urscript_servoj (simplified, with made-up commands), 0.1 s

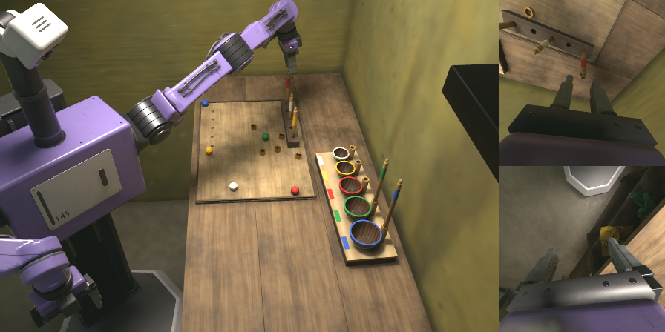R joints 158 40 38 133 -30 -76 81, 355 -161 182, 0 0 -100, 0 100 0, 94. L joints 155 59 -112 51 79 -90 -29, 22 857 199, 10 16 -98, -86 51 0, 34. Torso joints 695. Base. Camera 930 -194 1058, -52 49 -70, 68 73 0
right: servoj([2.7548, 0.6965, 0.6623, 2.3151, -0.5166, -1.3265, 1.4208])
right: rq_move(0)
left: servoj([2.7025, 1.0267, -1.9526, 0.8896, 1.3832, -1.5741, -0.5013])
left: rq_move(163)
set_torso([0.695])
set_base([0.000, 0.000, 0.0000])

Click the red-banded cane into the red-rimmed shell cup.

right: servoj([2.7543, 0.6952, 0.6632, 2.3146, -0.5159, -1.3262, 1.4212])
left: servoj([2.6497, 1.0637, -1.8772, 0.9329, 1.3632, -1.4735, -0.5684])
